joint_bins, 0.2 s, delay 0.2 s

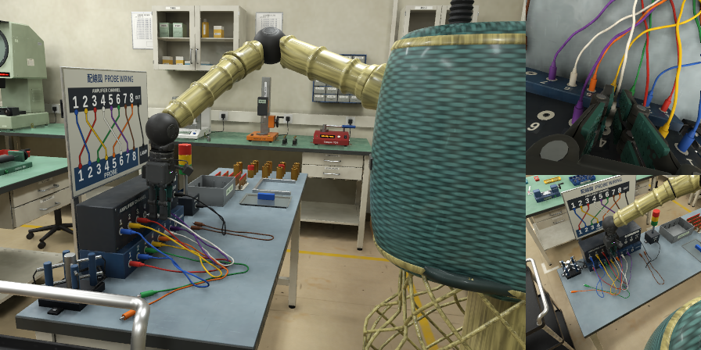R joints 113 26 50 102 -76 -57 63, 750 -66 128, 6 0 -100, -4 100 0, 11. Torso joints 687. Base. Camera 256 945 492, 19 -95 -22, -98 -21 3

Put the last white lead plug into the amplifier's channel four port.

127 127 128 124 130 128 125 0 128 128 128 128
